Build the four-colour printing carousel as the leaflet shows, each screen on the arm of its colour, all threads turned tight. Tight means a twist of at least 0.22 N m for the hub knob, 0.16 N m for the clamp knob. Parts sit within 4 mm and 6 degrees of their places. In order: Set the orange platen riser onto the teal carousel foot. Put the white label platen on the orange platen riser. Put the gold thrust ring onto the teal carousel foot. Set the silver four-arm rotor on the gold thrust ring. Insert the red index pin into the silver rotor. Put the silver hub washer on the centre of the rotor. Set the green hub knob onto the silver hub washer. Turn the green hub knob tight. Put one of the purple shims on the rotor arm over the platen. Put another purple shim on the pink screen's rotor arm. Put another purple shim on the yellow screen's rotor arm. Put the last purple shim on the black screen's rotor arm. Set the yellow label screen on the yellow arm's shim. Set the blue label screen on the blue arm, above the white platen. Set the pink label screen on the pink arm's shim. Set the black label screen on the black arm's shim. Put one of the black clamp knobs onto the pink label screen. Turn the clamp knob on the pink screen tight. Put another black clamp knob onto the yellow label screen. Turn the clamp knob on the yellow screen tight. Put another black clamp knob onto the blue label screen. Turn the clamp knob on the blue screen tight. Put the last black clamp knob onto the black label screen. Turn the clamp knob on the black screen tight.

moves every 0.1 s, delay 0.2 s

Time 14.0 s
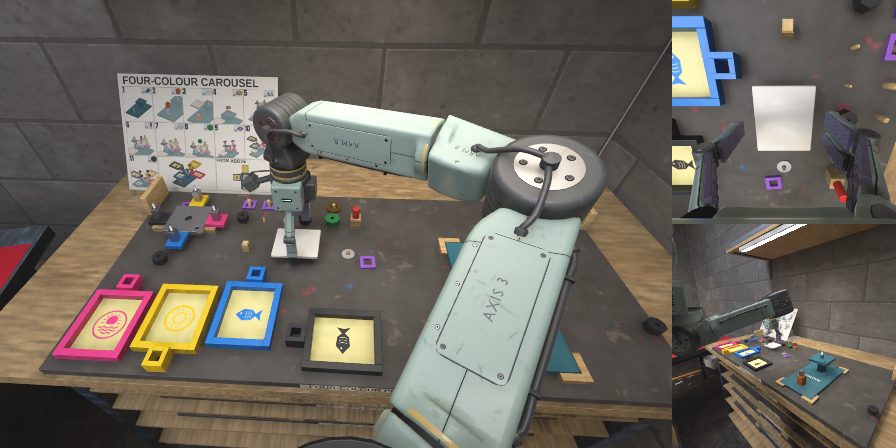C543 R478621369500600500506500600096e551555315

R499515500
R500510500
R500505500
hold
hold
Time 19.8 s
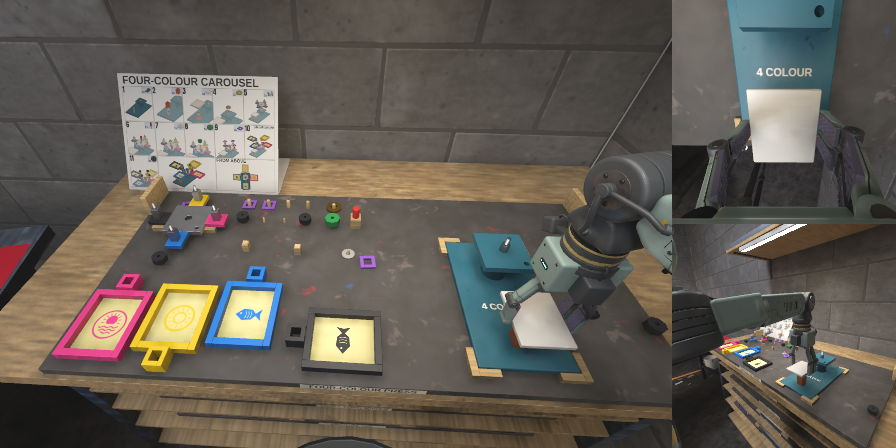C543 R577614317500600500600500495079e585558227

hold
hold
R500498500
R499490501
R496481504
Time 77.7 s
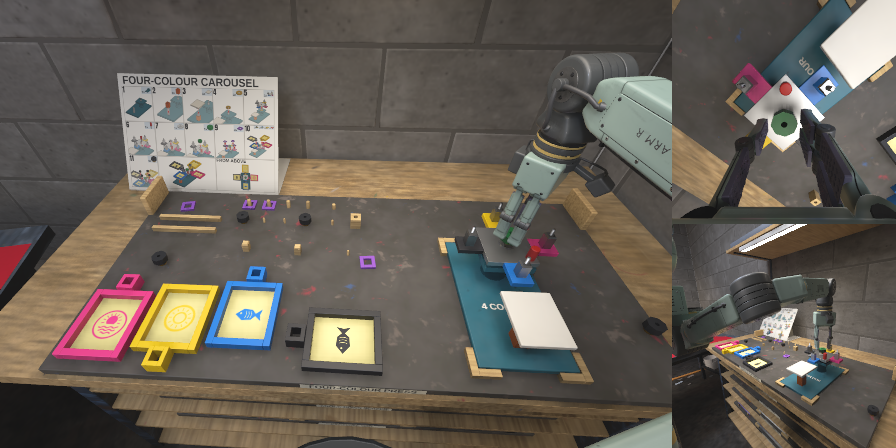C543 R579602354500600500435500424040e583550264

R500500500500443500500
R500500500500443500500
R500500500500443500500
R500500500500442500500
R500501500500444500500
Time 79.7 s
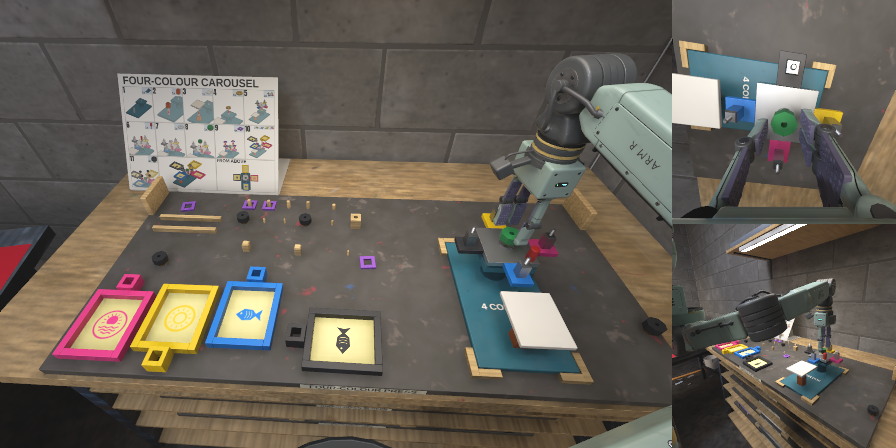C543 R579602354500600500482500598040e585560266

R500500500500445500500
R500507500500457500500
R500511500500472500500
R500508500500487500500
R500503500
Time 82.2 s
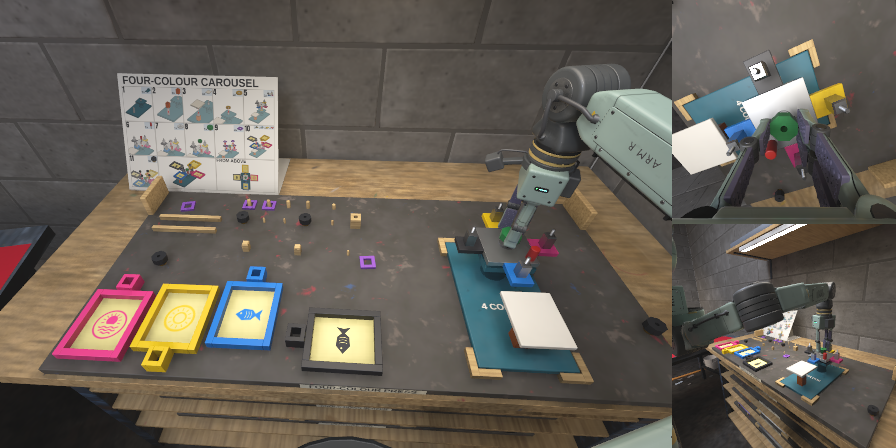C543 R579605354500600500552500585032e584553264

R500500500500559500500e500500500
R500500500500559500500
R500500500500559500500e500500500
R500500500500560500500
R500499500500559500500e500500500
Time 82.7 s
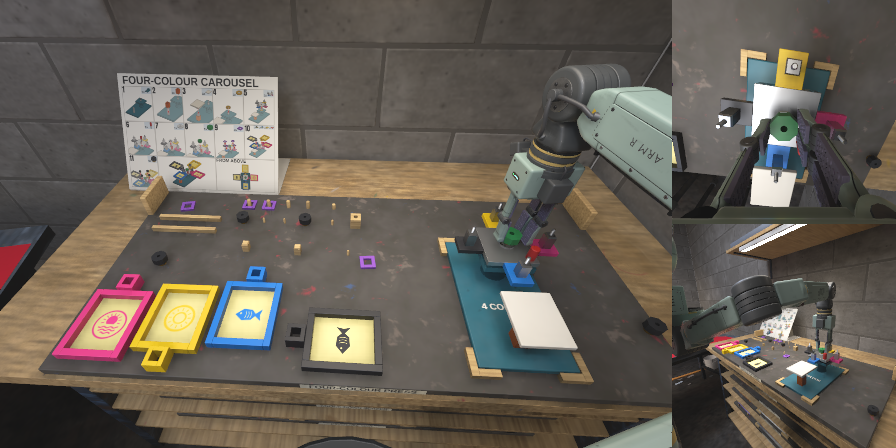C543 R579605354500600500600500499032e583550264

R500499500500559500500e501503500
R500499500500560500500
R500499500500560500500e500500500
R500499500500560500500e501502500
R500499500500559500500
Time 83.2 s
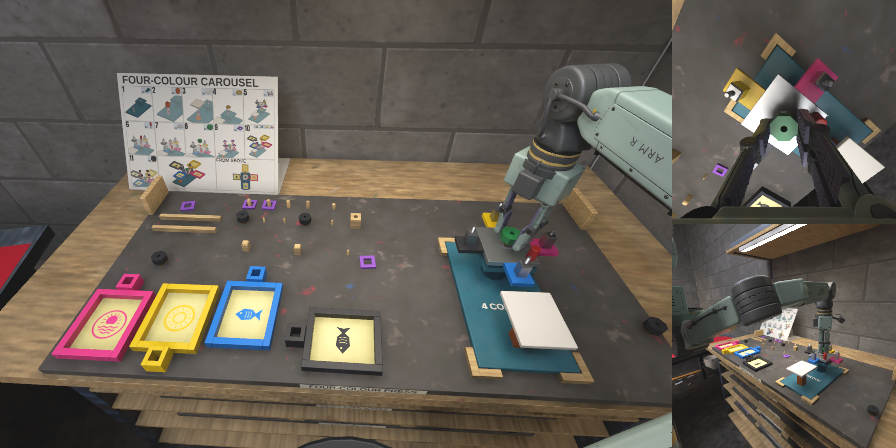C543 R579605354500600500549500413032e583550264

R500499500500559500500e500500500
R500499500500559500500e500500500
R500499500500559500500
R500499500500556500500
R501499500500536500500
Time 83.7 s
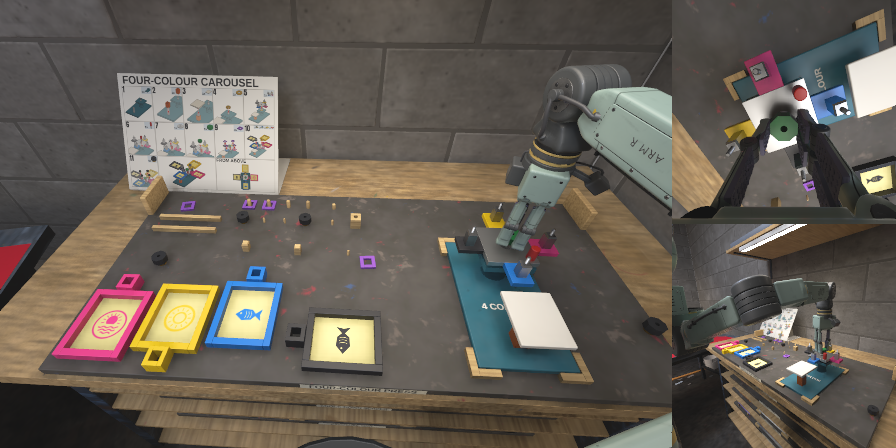C543 R579605354500600500449500414032e583550264

R501499500500515500500
hold
hold
R500499500500499500510
R500499500500499500508
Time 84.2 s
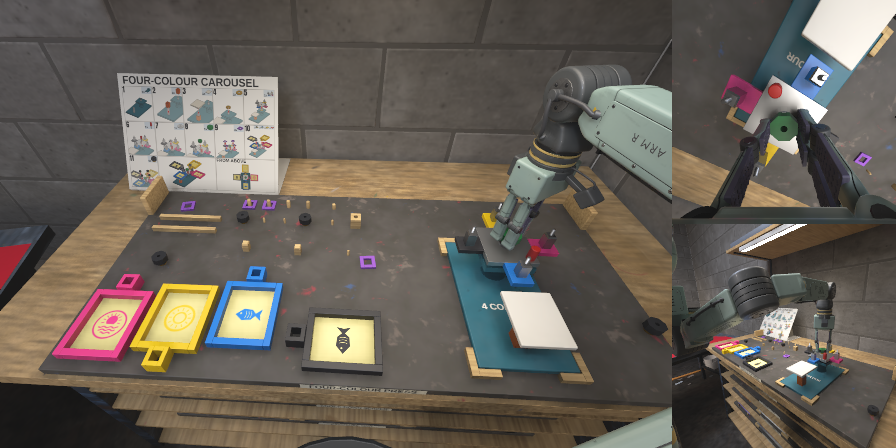C543 R579605354500600500412500452032e581547264

hold
hold
R500500500500499500500
R500495499500494500500
R500491499500486500500
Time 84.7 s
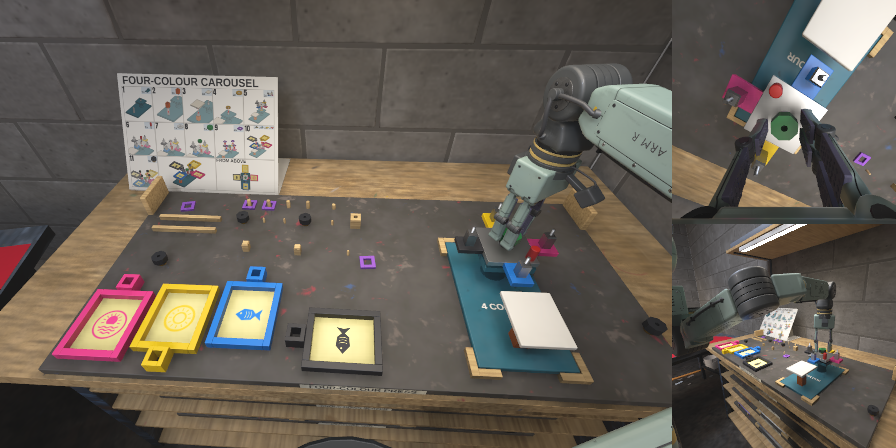C543 R579605354500600500412500452041e581547264

R500492500500470500500e503508502
R500497501500454500500
R500500500500444500500
R500500500500443500500
R500500500500443500500
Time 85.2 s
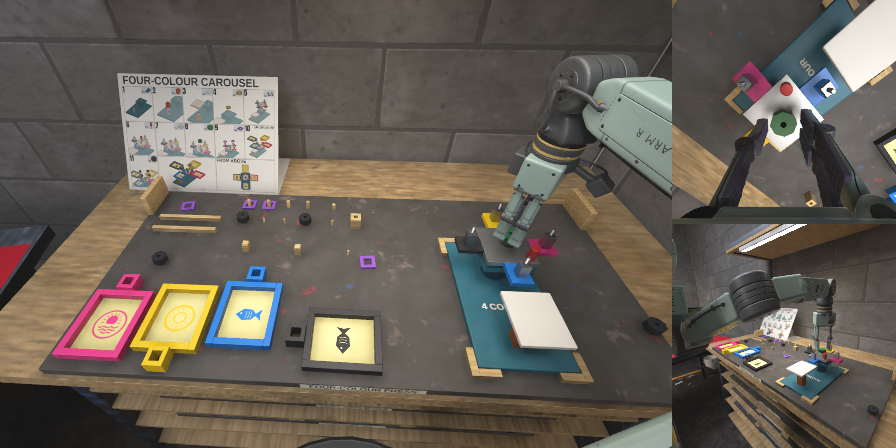C543 R579602354500600500438500422040e582549264

R500501500500443500500
R500500500500444500500
R500500500500444500500
R500500500500443500500
R500500500500442500500
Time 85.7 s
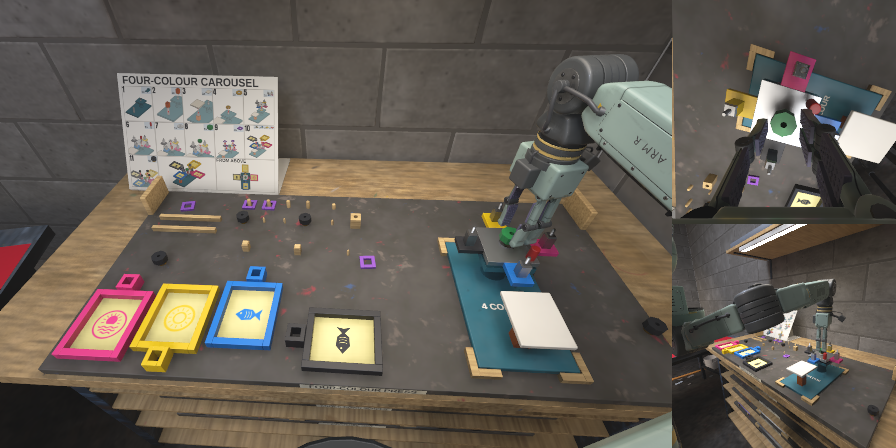C543 R579602354499600500533500406040e584555265

R500500500500443500500
R500500500500444500500e501504500
R500500500500444500500e499496500
R500500500500443500500
R500500500500443500500
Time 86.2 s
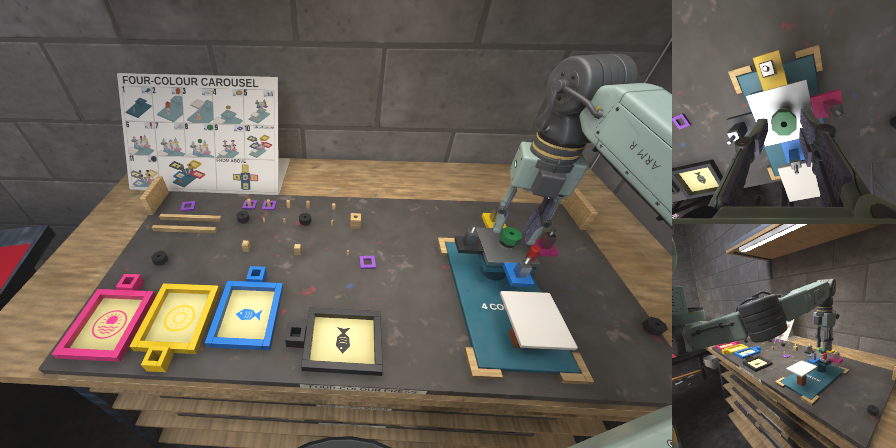C543 R579602354500600500598500478040e585560266

R500500500500443500500e500500500
R500500500500442500500e499495498
R500499500500443500500
R500500500500443500500
R501501500500444500500e500500501
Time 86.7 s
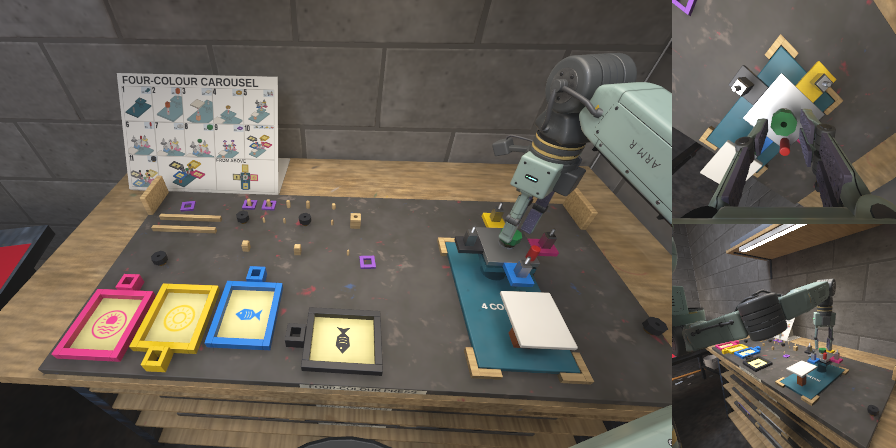C543 R579602354500600500571500571040e585559266

R500500500500442500500e499495498
R500499500500443500500
R500500500500444500500
R500501500500443500500e500500500
R500500500500443500500e499494499
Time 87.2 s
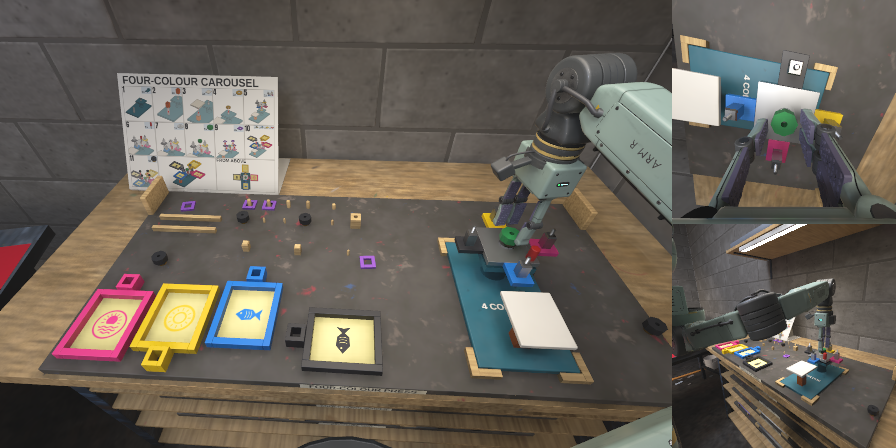C543 R579602354500600500478500597040e585559266

R500500500500446500500
R500506500500457500500
R500511500500472500500
R500509500500487500500
hold
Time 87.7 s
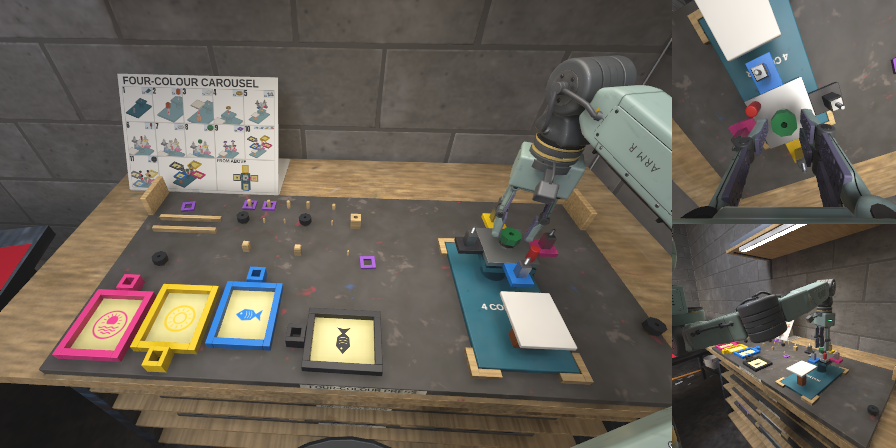C543 R579603354500600500408500539040e586561266

hold
R500499500500500500460
hold
hold
hold
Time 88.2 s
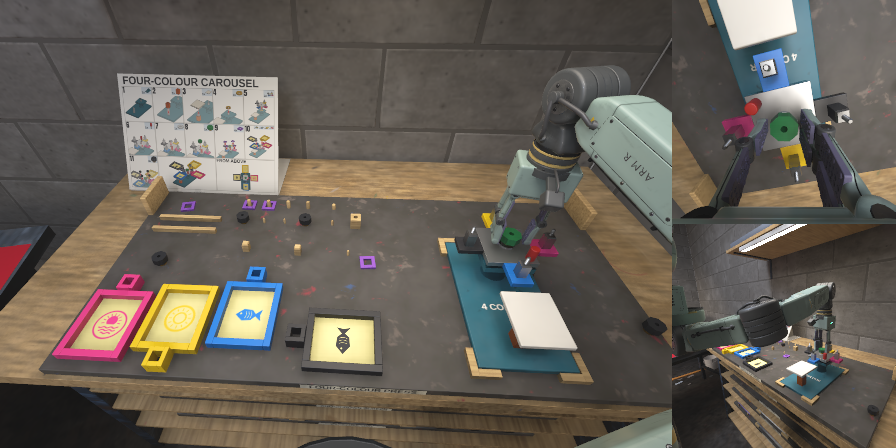C543 R579605354500600500404500528040e586562266

hold
hold
R500500500500504500500
R500500500500523500500
R500500500500545500500
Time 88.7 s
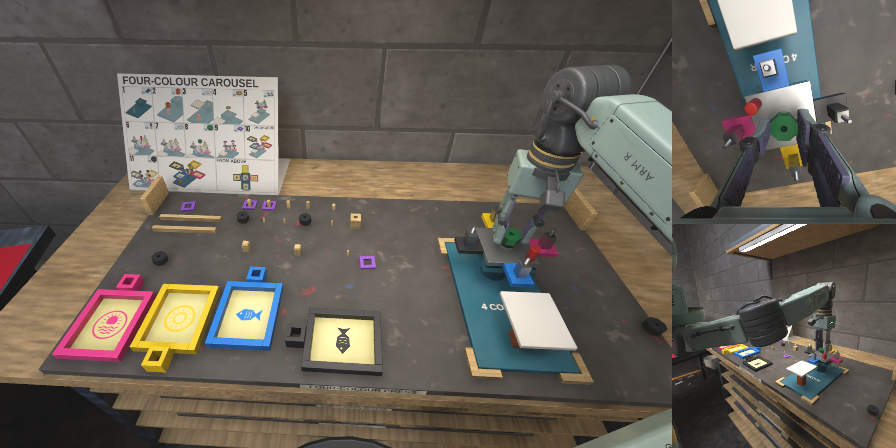C543 R579605354500600500404500528032e586562266

R501500500500557500500
R501500500500559500500
R501500500500558500500
R500500500500560500500
R500500500500559500500e496486497
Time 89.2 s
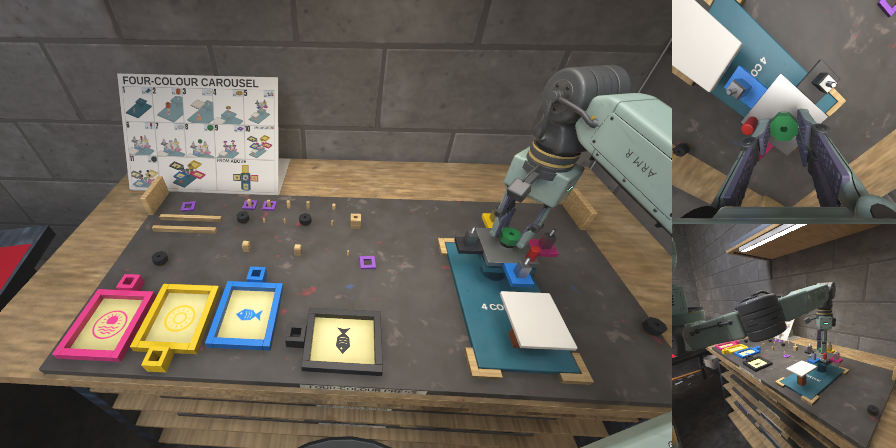C543 R579605354500600500447500585032e585559265

R501500500500559500500
R501500500500558500500
R501500500500559500500
R500500500500560500500e498494499
R500500500500559500500e500500500
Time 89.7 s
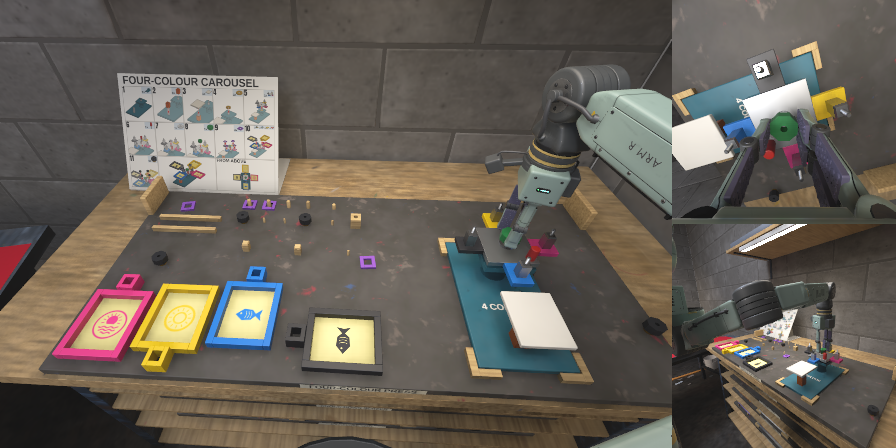C543 R579605354500600500547500588032e584552264

R500500500500558500500
R500500500500559500500e500501500
R501500500500559500500
R501500500500558500500e499496499
R500500500500559500500e501502500
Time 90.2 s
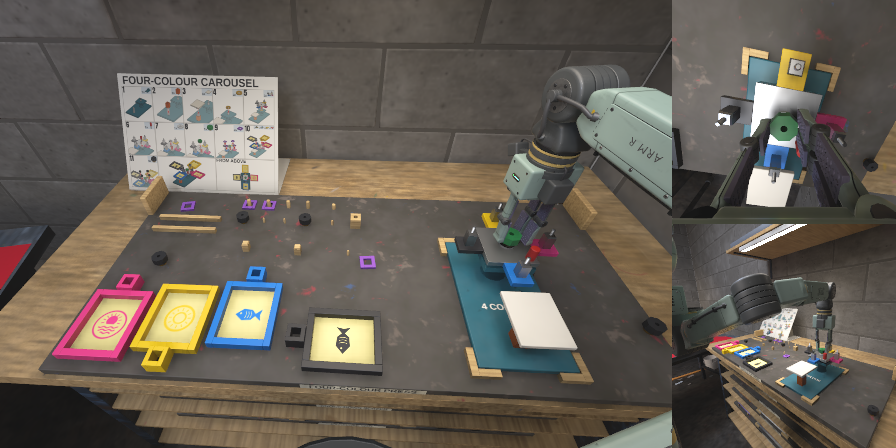C543 R579605354500600500600500503032e583550264

R500500500500560500500
R500500500500560500500e499499500
R500500500500559500500e501503500
R500500500500559500500
R500499500500559500500e501501500
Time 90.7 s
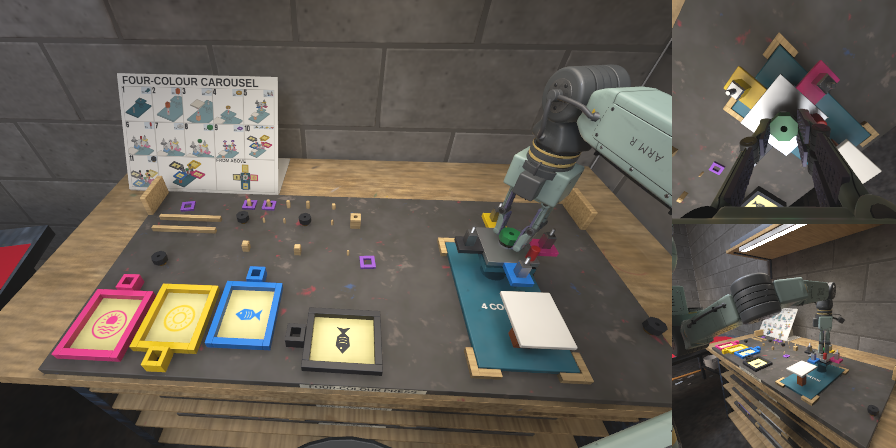C543 R579605354500600500553500415032e582550264

R500499500500559500500e501503500
R500499500500560500500
R500499500500559500500
R500499500500556500500
R500499500500536500500
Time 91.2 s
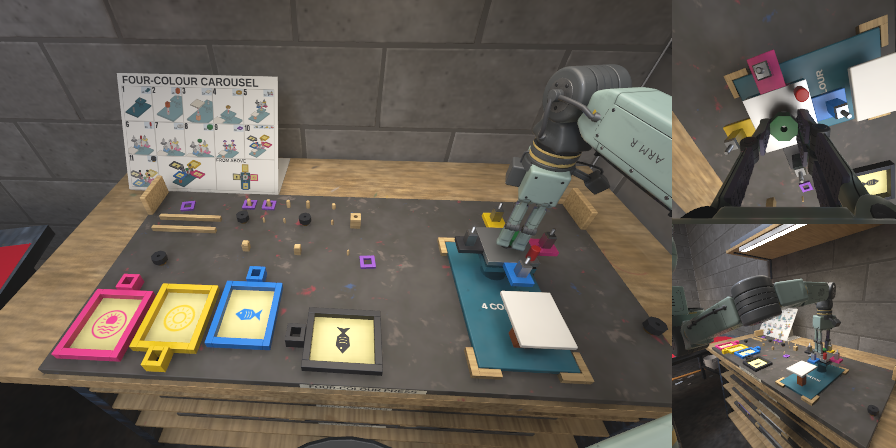C543 R579605354500600500453500412032e583550264

R500499500500514500500
hold
hold
hold
hold
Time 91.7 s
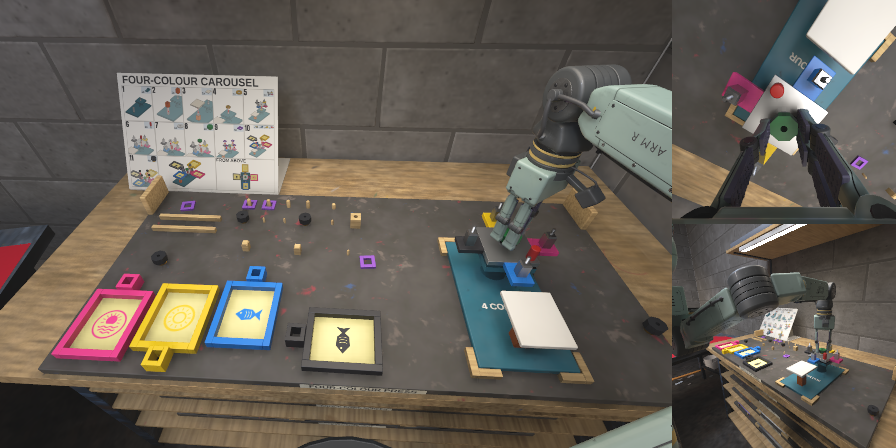C543 R579605354500600500415500448032e581546264

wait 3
R500498500500500500510
R500498500500500500508
hold
hold
R500498500500497500500
R500493500500491500500
R500491500500478500500
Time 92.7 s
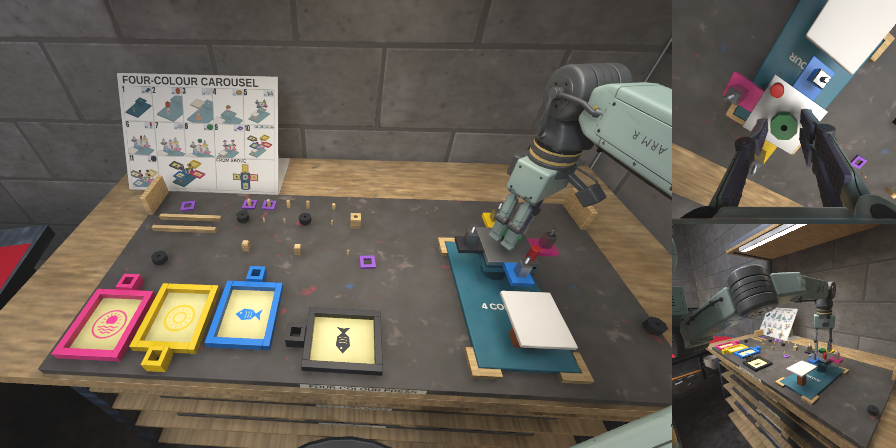C543 R579605354500600500415500448041e581546264

R500495499500461500500
R500499500500449500500
R500501500500444500500
R500500500500443500500
R500500500500442500500e506516503
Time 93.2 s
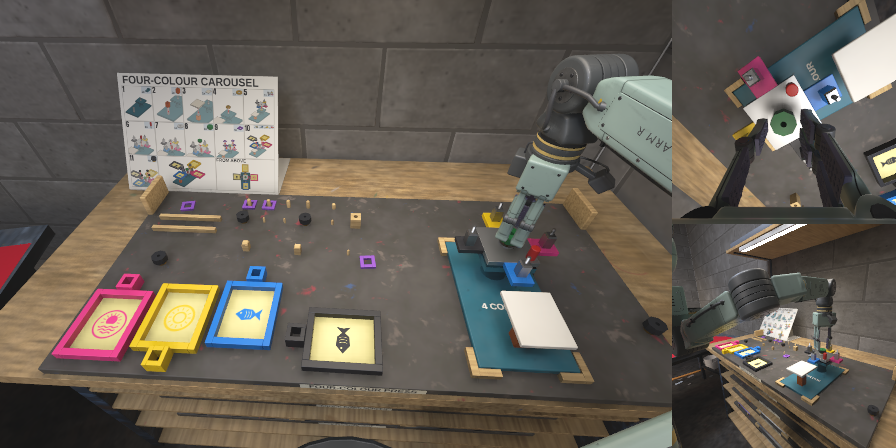C543 R579602354500600500450500413040e582548264

R500500500500443500500
R500501500500444500500
R500501500500443500500
R500499500500443500500
R500500500500443500500
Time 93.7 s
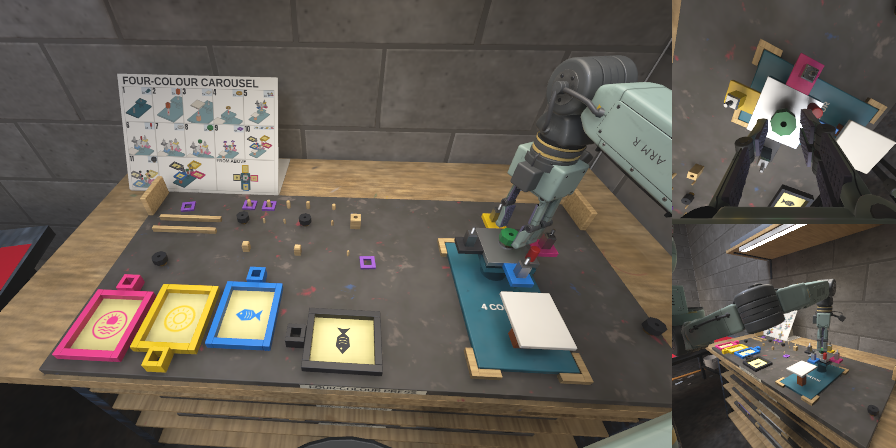C543 R579603354500600500547500412040e584556265

R500500500500442500500
R500500500500443500500e501505501
R500500500500444500500e499496499
R501500500500443500500
R501500500500443500500
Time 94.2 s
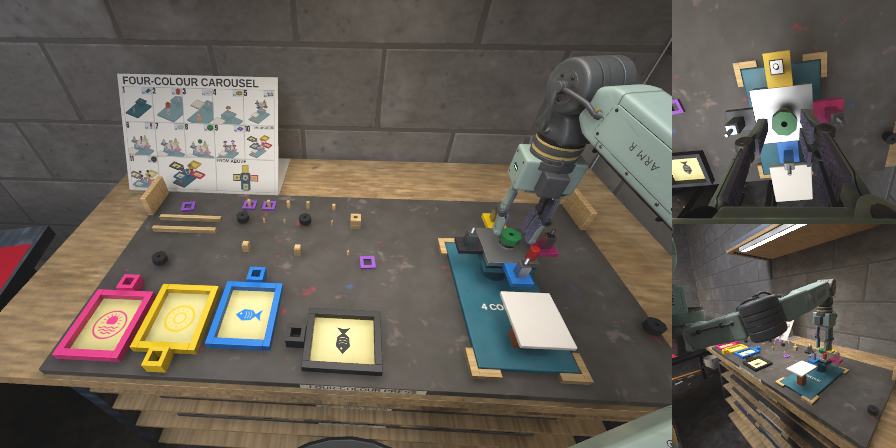C543 R579602354500600500600500493040e585560266

R500500500500443500500e501504499
R500500500500442500500e499495498
R500500500500443500500
R500500500500443500500
R500501500500443500500e500501501
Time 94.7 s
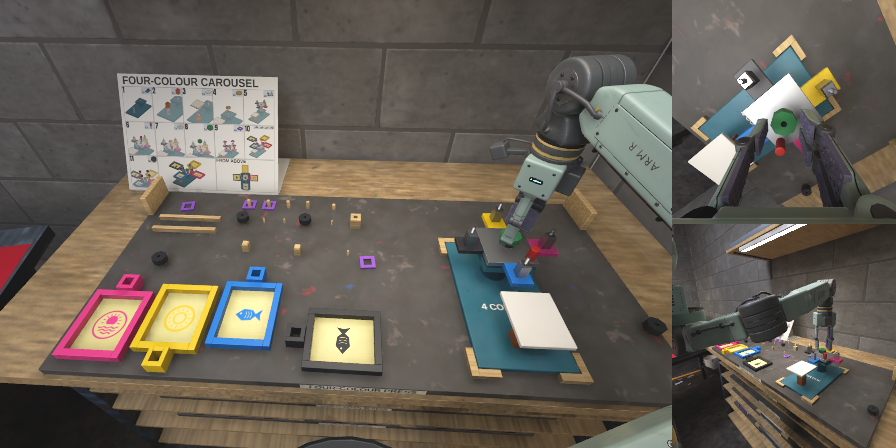C543 R579602354500600500559500581040e585559266

R500500500500444500500e499495497
R500499500500443500500
R500500500500443500500
R500501500500443500500e501505501
R500500500500443500500e499495498
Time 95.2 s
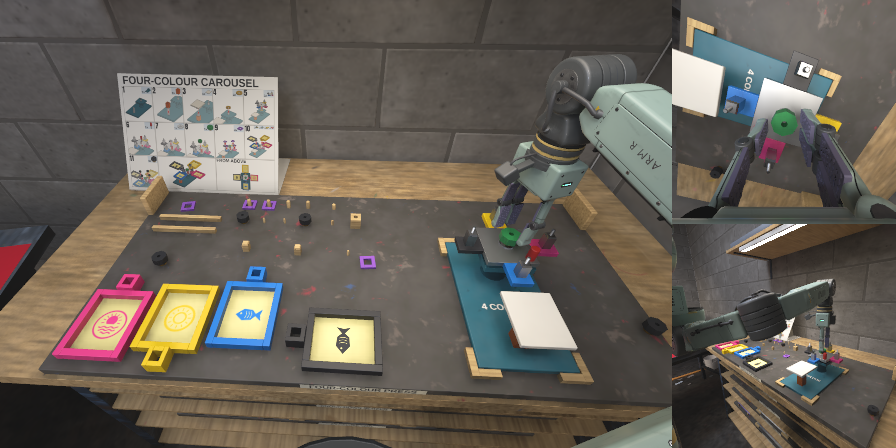C543 R579602354500600500463500593040e585559266

R500502500500451500500
R500508500500464500500
R500511500500480500500
R500506500500492500500
hold
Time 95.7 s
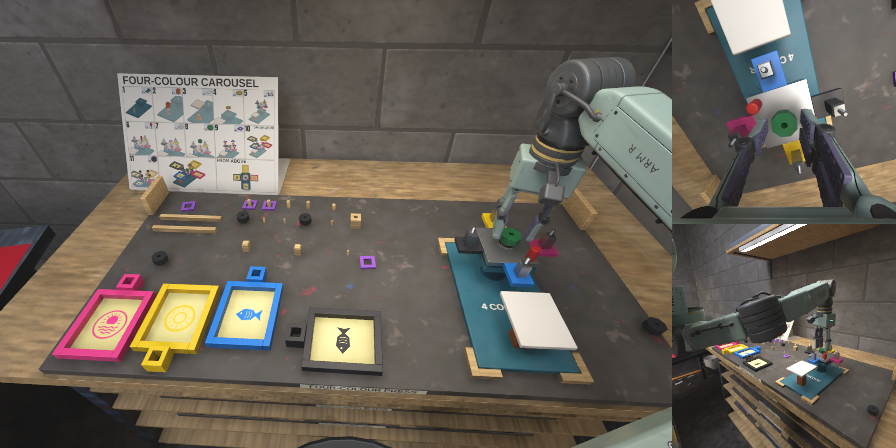C543 R579604354500600500405500531040e586561266

hold
R500500500500500500460
hold
hold
hold
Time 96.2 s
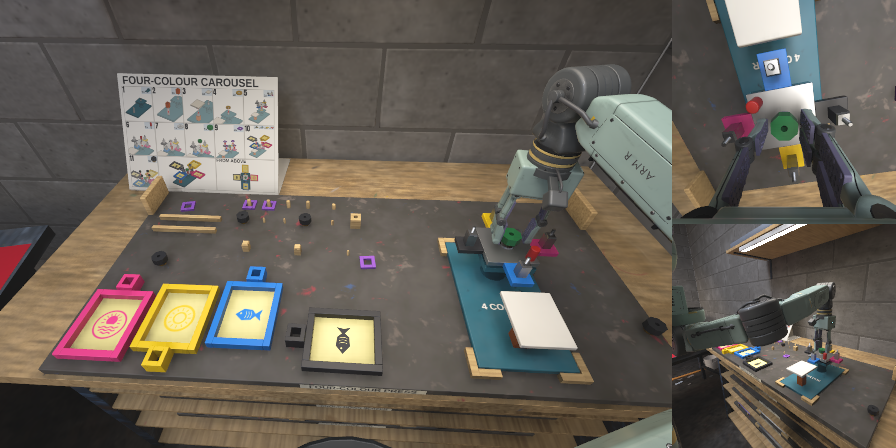C543 R579605354500600500403500523039e586562266

hold
hold
hold
hold
R500500500500512500500
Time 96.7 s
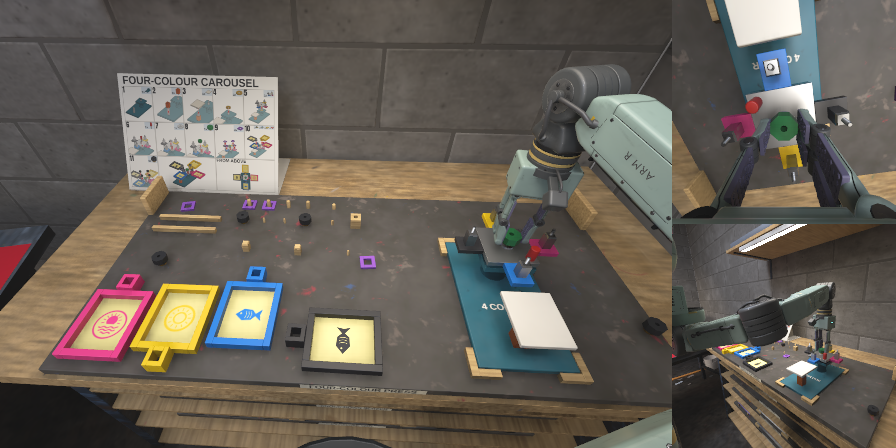C543 R579605354500600500403500523032e586562266

R500500500500534500500e498491498
R500500500500550500500
R500500500500556500500
R501500500500557500500
R501500500500557500500
